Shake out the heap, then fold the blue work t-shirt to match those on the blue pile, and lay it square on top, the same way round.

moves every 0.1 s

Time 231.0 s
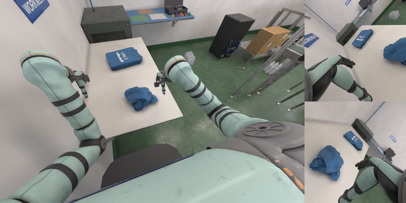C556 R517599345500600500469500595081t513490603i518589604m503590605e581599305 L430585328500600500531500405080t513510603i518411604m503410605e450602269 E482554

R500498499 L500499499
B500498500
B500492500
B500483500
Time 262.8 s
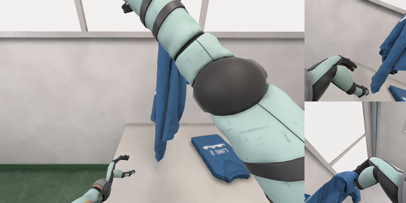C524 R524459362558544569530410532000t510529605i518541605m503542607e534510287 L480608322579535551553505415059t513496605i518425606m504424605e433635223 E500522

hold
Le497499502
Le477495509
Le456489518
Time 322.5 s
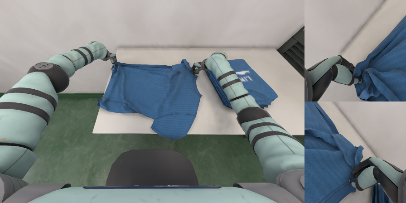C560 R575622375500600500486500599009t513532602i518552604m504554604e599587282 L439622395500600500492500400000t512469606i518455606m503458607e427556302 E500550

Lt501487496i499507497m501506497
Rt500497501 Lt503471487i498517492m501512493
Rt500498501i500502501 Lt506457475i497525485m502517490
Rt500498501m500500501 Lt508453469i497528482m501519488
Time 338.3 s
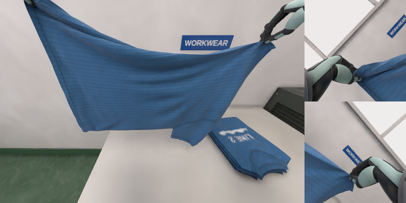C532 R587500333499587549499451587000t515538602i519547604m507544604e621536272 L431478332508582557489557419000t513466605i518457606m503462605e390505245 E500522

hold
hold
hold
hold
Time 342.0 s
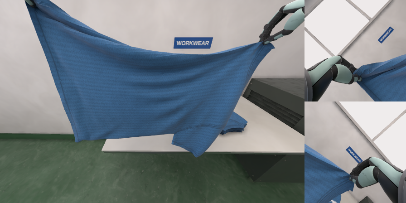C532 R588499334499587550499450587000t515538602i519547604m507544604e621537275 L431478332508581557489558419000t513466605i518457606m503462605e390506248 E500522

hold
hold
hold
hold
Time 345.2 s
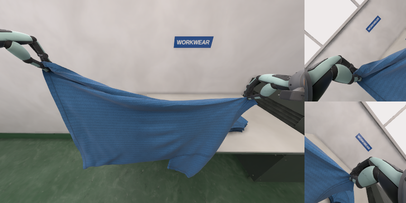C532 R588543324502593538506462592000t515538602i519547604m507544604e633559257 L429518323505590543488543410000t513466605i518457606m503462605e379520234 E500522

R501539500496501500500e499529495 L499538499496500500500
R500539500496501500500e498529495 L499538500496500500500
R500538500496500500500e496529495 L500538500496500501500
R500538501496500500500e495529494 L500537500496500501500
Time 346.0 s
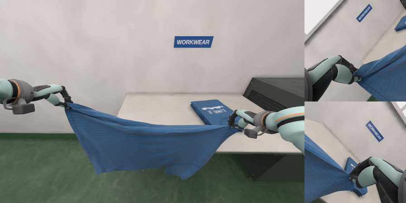C532 R589577325502596527508473596000t515538602i519547604m507544604e630584251 L429552324504595532488532406000t513465605i518457606m503462605e376526231 E500522

R500530508497502500500e490522499 L499529508497500500500
R500530515498502500500 L500529515498500500500
R500528524498502500500 L500528524498500500500
R500527531 L500527531
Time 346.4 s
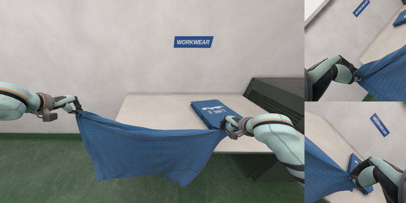C532 R589589332502597523510477597000t515538602i519547604m507544604e624593252 L429564331504596528488528405000t513465605i518457606m503462605e378525238 E500522

R500524535499502500500 L500524535499500501500
R500519536499502500500 L500520536499500501500
R500513536 L500514536
R500509535501501500500 L500508534e515498531
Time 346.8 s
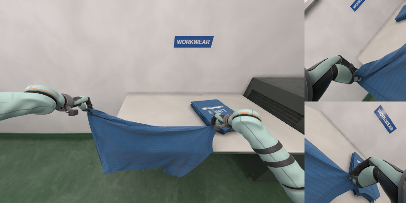C532 R588600350503598520512479597000t515538602i519547604m507544604e617596259 L429575348503597526487526404000t513465605i519456606m503462605e383525252 E500522

R500505534502501500500 L500505534e515498528
R500503534 L500503535502500500500e517501530
R501502536503500500500 L500502536
R501502538 L500501537503500500500
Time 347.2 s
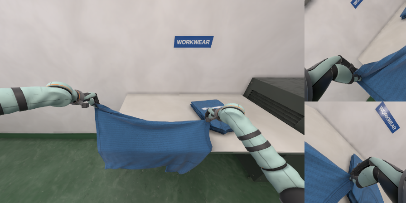C532 R588603366503598522512478597000t515538602i519547604m507544604e610595269 L429578365504596527487527405000t513465605i519456606m503462605e389525265 E500522

R500500539503501500500 L500500539
R500499538504501499500 L500499539503499499500
R500498531 L500498531503499499500
R501496522 L500497522503500500500
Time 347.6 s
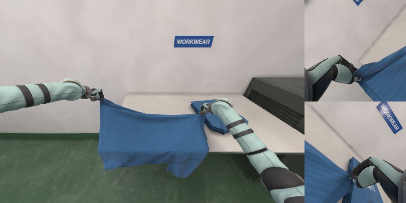C532 R588604381504597524513476596000t515538602i519547604m507544604e603590278 L429579380505596529488530405000t513465605i519456606m503462605e397529275 E500522

R501496510502500500500 L500496511
hold
hold
R500497499
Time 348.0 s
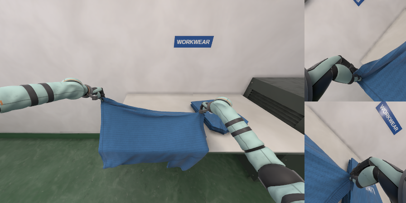C532 R588603383504597526513474596000t515538602i519547604m507544604e601589281 L429578382504595531487531406000t513465605i519456606m503462605e399530278 E500522

hold
hold
hold
hold
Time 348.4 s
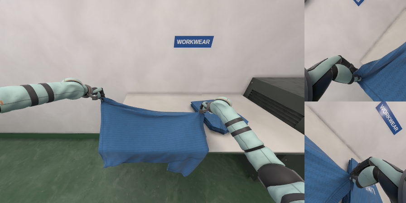C532 R588603383504597526513474596000t515538602i519547604m507544604e601588281 L429578382504595531487531406000t513465605i519456606m503462605e399530277 E500522

hold
E500512
E500537
E500565
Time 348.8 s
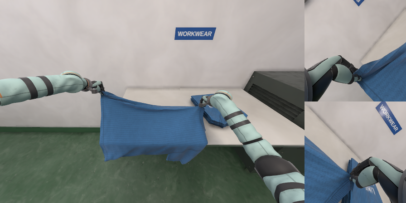C537 R588601384504597526513474596000t515538602i519547604m507544604e601586281 L429576383504595531487531406000t513465605i519456606m503462605e399528278 E500527

E500581
E500576
E500550
hold
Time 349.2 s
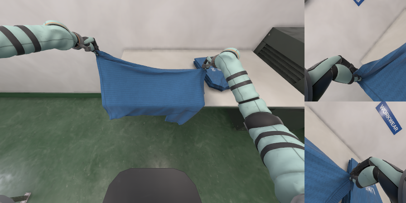C554 R588595388504597526513474596000t515538602i519547604m507544604e601580285 L429570387504595531487531406000t513465605i519456606m503462605e399521282 E500544

hold
hold
hold
hold
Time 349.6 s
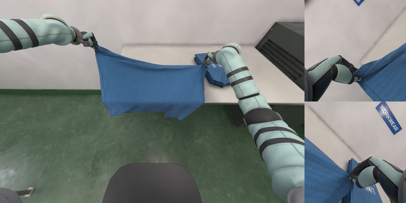C555 R588594388504597526513474596000t515538602i519547604m507544604e601580286 L429569387504595531487531406000t513465605i519456606m503462605e399521283 E500545

hold
hold
hold
hold
hold
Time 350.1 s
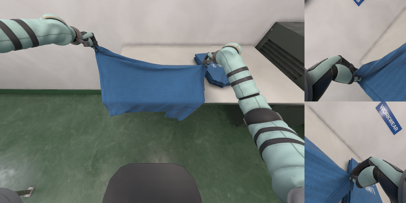C555 R588594388504597526513474596000t515538602i519547604m507544604e601580286 L429569387504595531487531406000t513465605i519456606m503462605e399521283 E500545

hold
hold
R500502497 L500503500499500500500
R501507495499499501500 L500509502
R501512493498498501500 L500515503499500501500
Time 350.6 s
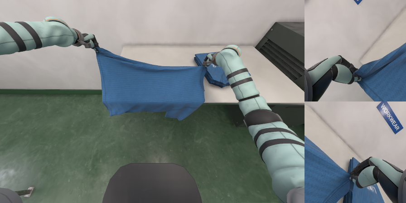C555 R588597387503597525512475596000t515538602i519547604m507544604e602580285 L429573388504595530487530405000t513465605i519456606m503462605e400522284 E500545

R500514491497498500500 L500520504498500501500e510508511
R500515490497499500500 L501522504498500500500e510512512
R500515489497499501500 L501521503498500500500e508514510
R500514488497498501500 L500522502498500501500
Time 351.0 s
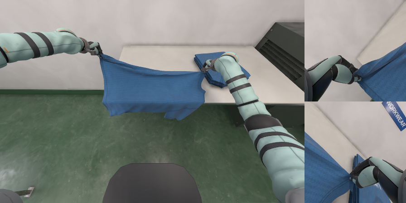C555 R588605383502598520510480597000t515538602i519547604m507544604e603584282 L429584391504596526487526404000t513465605i519456606m503462605e403527288 E500545

R500515487497498500500 L500523501498499501500
R501513488497498500500 L500522500498499500500
R500512488498498500500 L500522499498500500500
R500512486498498500500 L501522498498500501500
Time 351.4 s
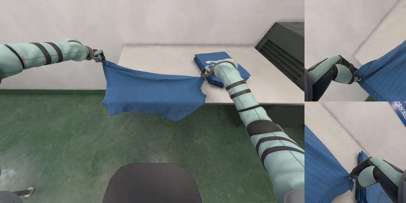C555 R588612378501599517507483598000t515538602i519547604m507544604e605587278 L428595391503597523487523403000t513465605i519456606m503462605e405532291 E500545

R500511485498498501500 L501522497
R500511485497498501500 L501522497499500500500
R500511485497498500500 L500522497498500500500
R500511484498497500500 L501523497
